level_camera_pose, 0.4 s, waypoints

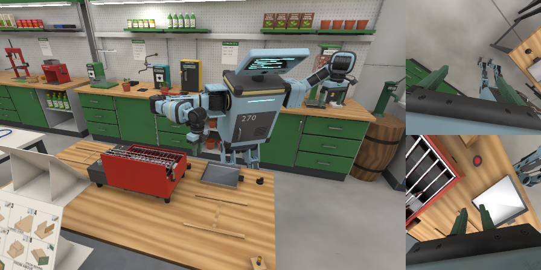R -26 577 916, -1 100 0, 65 0 76, 28. L 688 357 1066, 0 100 0, -97 0 -24, 110. Base. Camera 1615, 0 46 89, 100 0 0
R493644479499600500565500576028 L672589517500600500403500476110 B500500500

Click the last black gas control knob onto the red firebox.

R528653476501600500536500593028 L672589516500600500403500476110
